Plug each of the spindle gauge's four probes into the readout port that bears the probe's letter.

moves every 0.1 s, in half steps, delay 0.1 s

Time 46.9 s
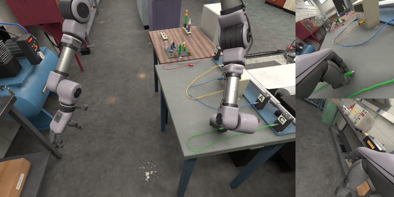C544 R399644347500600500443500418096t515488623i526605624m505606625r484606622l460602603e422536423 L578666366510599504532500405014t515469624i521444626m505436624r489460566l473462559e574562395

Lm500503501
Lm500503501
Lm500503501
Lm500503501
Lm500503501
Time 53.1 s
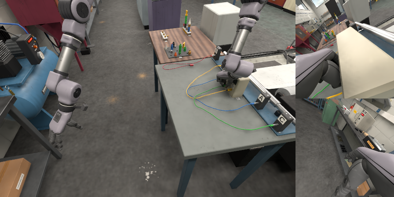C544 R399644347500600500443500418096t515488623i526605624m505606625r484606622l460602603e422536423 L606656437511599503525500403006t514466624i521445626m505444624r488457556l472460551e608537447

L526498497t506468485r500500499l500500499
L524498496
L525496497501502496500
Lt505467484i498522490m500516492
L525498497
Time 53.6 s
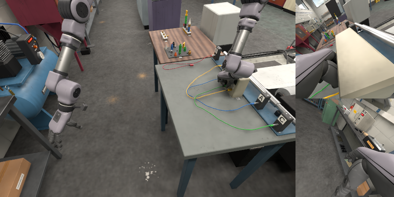C544 R398644348500600500443500418096t515488623i526605624m505606625r484606622l460602603e422536423 L607656437513599504525501403006t514465623i521444626m505443624r488457555l472460550e608537446

hold
hold
L518498498
L515498499499502498500
L508500499498502501500
L504500499
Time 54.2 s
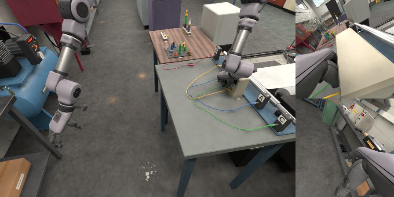C544 R399644347500600500443500418096t515488623i526605624m505606625r484606622l460602603e422536423 L607656437512599504526500403006t514465623i521444626m505443625r488457555l472460550e608538446

L498500501500502500500
L496502499501502502500
L496502499
hold
L496500499498500501500
hold
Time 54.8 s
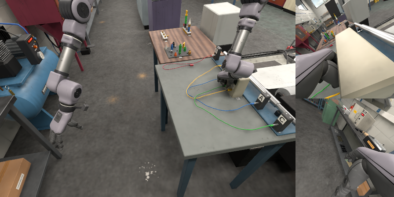C544 R400644347500600500443500418096t515488623i526605624m505606625r484606622l460602603e422536423 L607656437511599504524501403006t515465624i521444626m505444624r488457555l472460550e608538447

hold
R505504496498504501500 L497502499t503475489i499516493m500511494
R511508494495506504500 Lt501491497i500506498m500504498
R513506500495506504500 L500500500t500501500i500499500m500499500
hold
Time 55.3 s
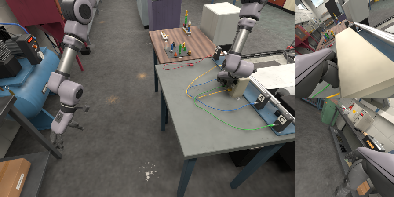C544 R401645347499600498441498419096t515488623i526605624m505606625r484606622l460602603e424538424 L607656437511599503525500403007t515466624i521444626m505444625r488457555l472460550e608538447

R499496498 Li500499500m500499500
L500500500t500500499
Lt500502500i500497500m500497500
Lt500506500i501491500m500493500r500501503l500501503
Lt500508501i501490499m500490500r500501505l501502505
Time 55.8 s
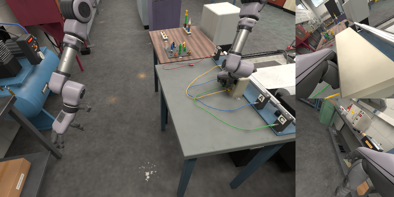C544 R401645347498600497440497420096t515488623i526605624m505606625r484606622l460602603e424536422 L607656437511599503525500403011t515468623i521441627m505442625r488457555l472460550e608538447

Lt500505501i501494499m500494501r500501506l501503506
Lt500501500m500498500r500501506l500501505
Lt500498500i500501500r500501505l500500504
Lr500501504
L501498502l500500502
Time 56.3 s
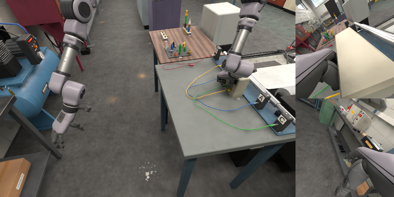C544 R401645347498600497440497420096t515488623i526605624m505606625r484606622l460602603e424536422 L607656437511599503524500403025t515474624i522433626m505434625r489459564l473462558e608538447

hold
L498494501
L491484499500498500500
L484472502500500500500
L471464508500504500500
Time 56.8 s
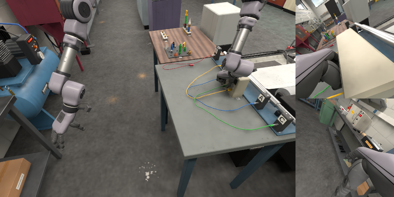C544 R401645347498600497440497420096t515488623i526605624m505606625r484606622l460602603e424536422 L606655437511599503525500403023t515472624i522434626m505434625r489460566l473462560e609536447

L457466522500510500500
L440480545500518500500
L433492561500524500500
L433498563500526500500
L446498552500522500500
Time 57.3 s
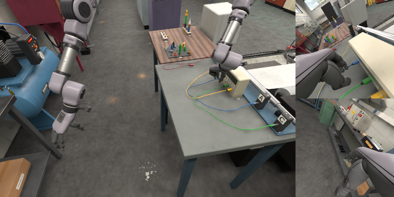C544 R401645347498600497440497420096t515488623i526605624m505606625r484606622l460602603e424536422 L594648445511599502514500401023t515472624i522434626m505434625r489460566l473462560e603534461

L462500535500516500500
L477500519500508500500
L488500509500504500500
hold
hold
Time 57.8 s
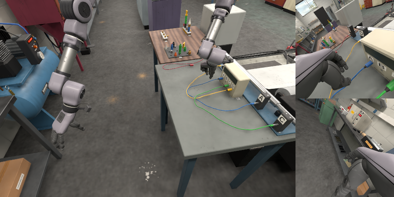C544 R401645347498600497440497420096t515488623i526605624m505606625r484606622l460602603e424536422 L585648453511599500501500400023t515472624i522434626m505434625r489460566l473462560e590536472

hold
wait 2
B497495500
B491486500
B482473500
B475462500
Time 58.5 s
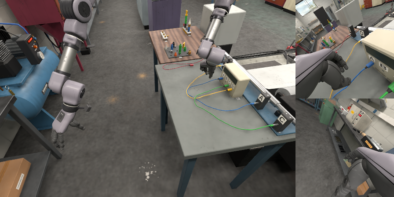C544 R400645349498600497440497420096t515488623i526605624m505606625r484606622l460602603e423536424 L584648455511599500501500400023t515472624i522434626m505434625r489460566l473462560e589536474

B470454500
B466449500
B465446499
B466448499
B470455500
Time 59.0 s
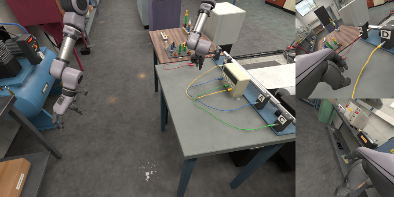C544 R390645376498600497440497420096t515488623i526605624m505606625r484606622l460602603e413536451 L574648482511599500501500400023t515472624i522434626m505434625r489460566l473462560e579536501

B475462500
B483473500
B491485500
hold
hold
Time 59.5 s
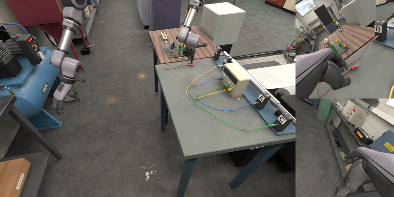C544 R381645396498600497440497420096t515488623i526605624m505606625r484606622l460602603e405536470 L566648502511599500501500400023t515472624i522434626m505434625r489460566l473462560e571536520

hold
hold
hold
hold
L499506509t500502500i500498499m500498500
L500514517
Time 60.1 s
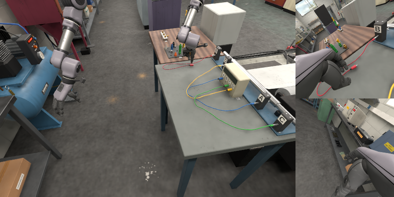C544 R382645395498600497440497420096t515488623i526605624m505606625r484606622l460602603e405536470 L566648501511599500501500400023t515472624i522434626m505434625r489460566l473462560e570536520

L498526530i500499500
L497534539
L497534544
L497532539
L498524530
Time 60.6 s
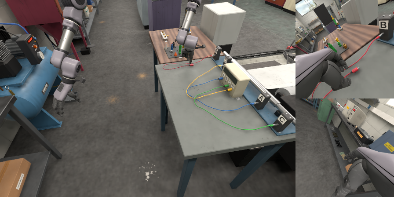C544 R382645395498600497440497420096t515488623i526605624m505606625r484606622l460602603e405536470 L566654509511599500501500400027t515474624i522432625m505432625r489460566l473462560e566538522

L499516522
L500508511
L499506504
hold
L501500502
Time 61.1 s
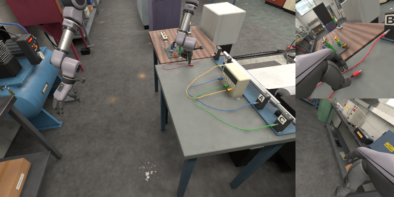C544 R382645395498600497440497420096t515488623i526605624m505606625r484606622l460602603e405536470 L565659514511599500501500400027t515474624i522432625m505432625r489460566l473462560e563539522

hold
hold
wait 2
L508508499
L517516500
L523522500
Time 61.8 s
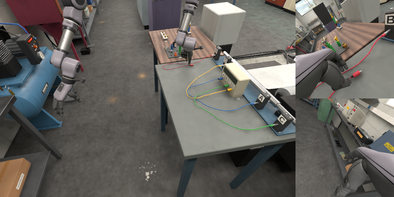C544 R382645395498600497440497420096t515488623i526605624m505606625r484606622l460602603e405536470 L566659514511599500501500400027t515474624i522432625m505432625r489460566l473462560e563539522

L524524502
L517522500
L508518499
L503516501
L501514502
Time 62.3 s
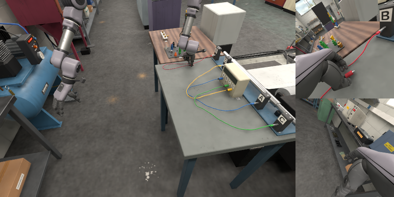C544 R382645395498600497440497420096t515488623i526605624m505606625r484606622l460602603e405536470 L571665514511599500501500400027t515474624i522432625m505432625r489460566l473462560e564543517

hold
L497504499m500500501
hold
Lt500496500i500504500m500501501
Lt500495500i500505500m500503501
Li499505500
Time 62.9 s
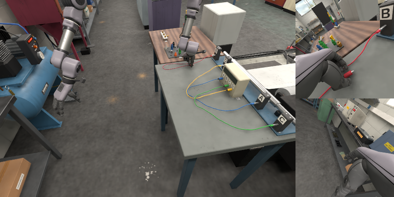C544 R382645395498600497440497420096t515488623i526605624m505606625r484606622l460602603e405536470 L571666514511599501501500400024t515473624i522434626m505433624r489460566l473462560e563544516

Lt500495500i499506500m500503501
Lt500496500i499506500m500504501
Lt500496500i499506500
Lt500496500i499506500m500504501
Lt501500500i500501500m500504501
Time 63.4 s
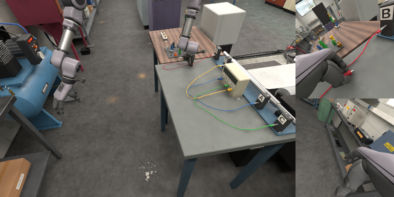C544 R382645395498600497440497420096t515488623i526605624m505606625r484606622l460602603e405536470 L571666515511599501501501400013t515468625i521442626m505438625r489460566l473462560e563544516

Li500500499m500504501
Lm500504501
Lm500504500
Lm500504501
Lt500493498i500503499m500501499
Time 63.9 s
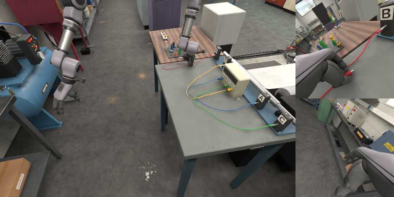C544 R382645395498600497440497420096t515488623i526605624m505606625r484606622l460602603e405536470 L571666515511599501501501400011t515469625i521442625m505444625r489460566l473462560e563544517

Lt501486496i499507498m500502499r500500498l500500498
Lt501479493i499509497m500505497r500500497
L499504496i499510497m500507497l500500497
Lr500500497
Li499510496m500508497r500500497l500500498
Lt502482494l500500498
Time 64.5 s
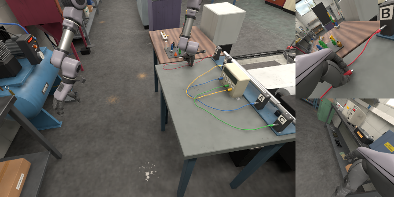C544 R382645395498600497440497420096t515488623i526605624m505606625r484606622l460602603e405536470 L571666515511599501501500400008t515466624i521443626m505443624r489460563l473462557e563544516

Lr500500497l500500498
hold
L499498496m500507497r500499497l500499498
L499484496
L503470486500498500500t502485495i499508497m500506497r500499498l500499498
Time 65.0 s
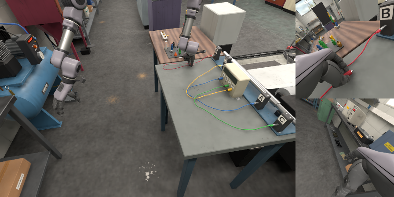C544 R382645395498600497440497420096t515488623i526605624m505606625r484606622l460602603e405536470 L571666514511599500501500400008t515466624i521443625m505443625r488459558l473462554e564543517

L512460468t502487496i499507498m500505498r500499499l500499498
L518458440500496500500r500499499
L525462416500496500500r500499499
L529470404500494500500t502485495i499509497m500507497l500499499
L530476395500494500500t502483494
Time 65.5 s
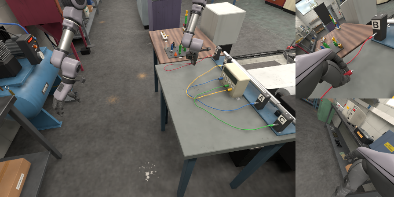C544 R382645395498600497440497420096t515488623i526605624m505606625r484606622l460602603e405536470 L575656501511599500504500400008t515466624i521443626m505443625r488457556l472460551e576539511

L531482393500494500500t502487496i499507497m500505497
L531486393
L532492395500496500500
L530496395500494500500m500505498
L533500392500494500500
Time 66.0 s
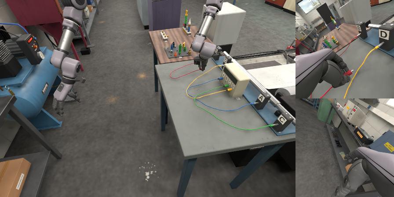C544 R382645395498600497440497420096t515488623i526605624m505606625r484606622l460602603e405536470 L582652476511599501508500400008t515466624i521443625m505443624r488457556l472460551e587539495

L532502395500496500500
L528502402498496501500
L522502422500496500500
L519502442
L513502459500498500500
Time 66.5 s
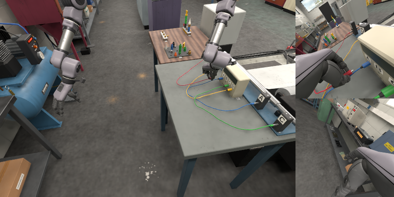C544 R382645395498600497440497420096t515488623i526605624m505606625r484606622l460602603e405536470 L589652451511599501512500401008t515466624i521442625m505443625r488457556l472460551e591542474

L507500474
L504500488
L502500493
hold
hold
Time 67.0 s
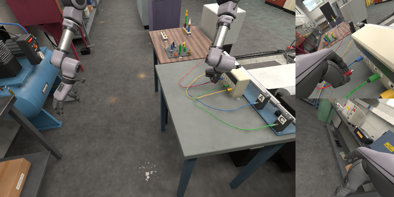C544 R382645395498600497440497420096t515488623i526605624m505606625r484606622l460602603e405536470 L591652444511599501513500401008t515466624i521442625m505443625r488457556l472460551e590543468

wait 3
L511506502500502500500
L522510503500504500500
L534514505500508500500
L541516506500508500500
L539514507500506500500
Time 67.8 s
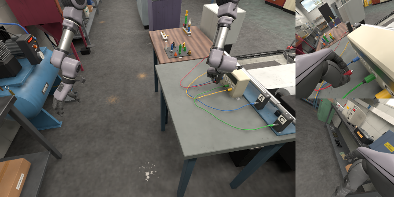C544 R382645395498600497440497420096t515488623i526605624m505606625r484606622l460602603e405536470 L595654444511599501510500401008t515466624i521442625m505443625r488457556l472460551e590544468

L532508505500504500500
L524502502
L520500501
L515500501
L513500502
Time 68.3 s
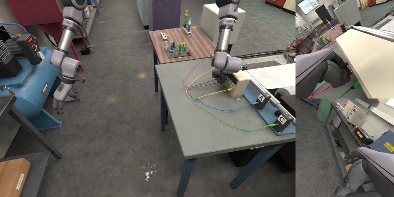C544 R382645395498600497440497420096t515488623i526605624m505606625r484606622l460602603e405536470 L603656446511599501507500400008t515466624i521442625m505443625r488457556l472460551e589544467

L513500500
L512498498
L510498498t503487496i499508497m500506497
Lt503485495i499509497m500507497
Lt504483495i499510497m500508497
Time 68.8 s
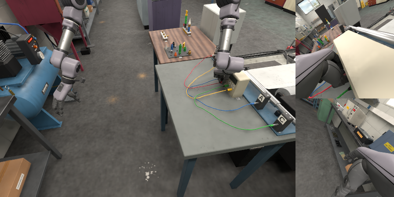C544 R381645395498600497440497420096t515488623i526605624m505606625r484606622l460602603e405536470 L605656446510599501507500400008t515466624i521442625m505443625r488457556l472460551e590544466

Lt504482494i499511496
L509498501499502498500t504478492i499513495m500510496
L513498500t505468485i499518492m500515492r500500501
L516498498501500496500t506466483i498519491m500515491
L520496497t506465483i498520491m500516491
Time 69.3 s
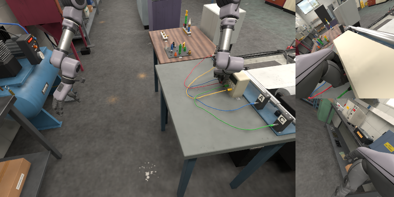C544 R381645395498600497440497420096t515488623i526605624m505606625r484606622l460602603e405536470 L605656446510599501507500400007t515466624i521443625m505444625r488457556l472460551e590543466

L522496496500500494500
L526494495500502494500r500500499
L523496494500502494500
L523496494
Lt505466483i498520491
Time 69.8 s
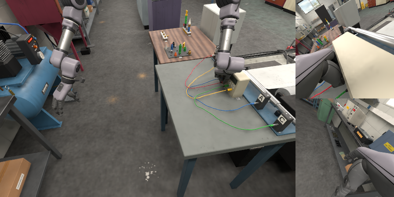C544 R381645395498600497440497420096t515488623i526605624m505606625r484606622l460602603e405536470 L606656446513599501507500400006t514465624i521442625m505443625r488457556l472460551e590544466

hold
hold
L517496494499502498500
L511498496
L508498497500502500500
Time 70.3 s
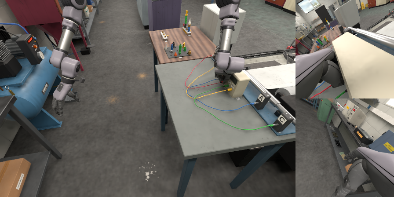C544 R381645395498600497440497420096t515488623i526605624m505606625r484606622l460602603e405536470 L607656446513599501507500400006t513464624i521442625m505443625r488457556l472460551e590544466

L502500499499502503500
L497500499
L496502499499500503500
L496502499
L496502499
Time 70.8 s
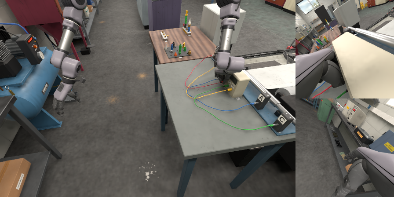C544 R382645395498600497440497420096t515488623i526605624m505606625r484606622l460602603e405536470 L606656446512599501507500400006t514465624i521443625m505443625r488457556l472460551e590544466

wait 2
L498502501t502482493i499510496m500509496
Lt499500500i500501500m500501500
Lt500501500i500499500m500499500
hold
L500500500t500500499i500499500m500499500
L498498501i500499500m500499500
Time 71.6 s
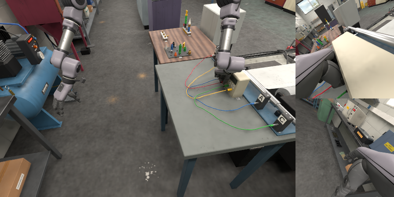C544 R382645395498600497440497420096t515488623i526605624m505606625r484606622l460602603e405536470 L606656446511599501507500400011t514467624i522441626m505442625r488457556l472460551e590543466

L496490499t500504500i500495500m500495500r500500501
L490480497t501507500i501492499m500491499r500502505l500501504
L482468496t501506501i501494500m500493500r500501505
L471460496t501503500r500501505l500501504
L456460495r500501505l500501504
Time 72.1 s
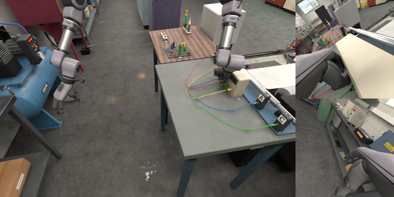C544 R382645395498600497440497420096t515488623i526605624m505606625r484606622l460602603e405536470 L604652445511599500507500400024t515473624i522434625m505434625r488459559l472460554e593540467

L442462493t500501500i500499500m500499500r500501505l500501504
L429466492t500504500i500495500m500495500l500501504
L426468491t500508500i501492499m500492500r500500502l500501502
L433472491t500510500i501490500m500490500
L446478492t500511500i501489500m500489500
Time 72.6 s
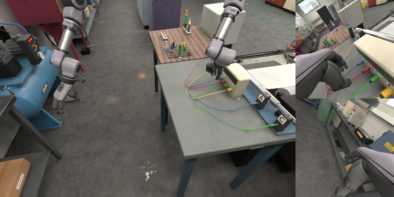C544 R382645395498600497440497420096t515488623i526605624m505606625r484606622l460602603e405536470 L589642444511599500507500400033t515477624i523429625m505429625r489460565l473462559e597535468

L462484495
L475490496
L485494499
L491498499
hold
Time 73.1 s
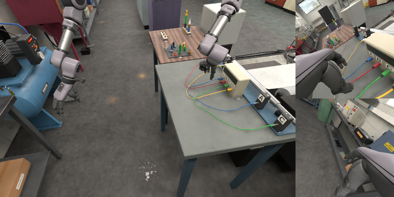C544 R382645395498600497440497420096t515488623i526605624m505606625r484606622l460602603e405536470 L579638442511599501507500400054t515488624i524418625m505418625r489460566l473462559e597535469

hold
L500500500
hold
hold
hold
